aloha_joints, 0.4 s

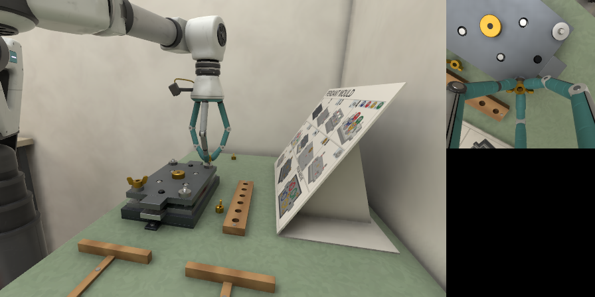R joints 101 61 -92 106 93 -92 -17, 587 -351 903, 0 0 -100, 48 88 0, 12, tips 0 -13 198, 9 6 198, -11 7 199. Torso joints 276. Base. Camera 414 -879 1066, 37 90 -24, 93 -38 2
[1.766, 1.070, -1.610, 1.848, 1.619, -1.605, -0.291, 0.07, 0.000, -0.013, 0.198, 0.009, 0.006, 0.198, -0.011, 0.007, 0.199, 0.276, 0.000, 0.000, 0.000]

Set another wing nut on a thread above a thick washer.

[1.778, 1.073, -1.638, 1.852, 1.616, -1.582, 0.359, 0.00, 0.000, 0.002, 0.193, -0.009, -0.007, 0.190, 0.009, -0.008, 0.189, 0.276, 0.000, 0.000, 0.000]
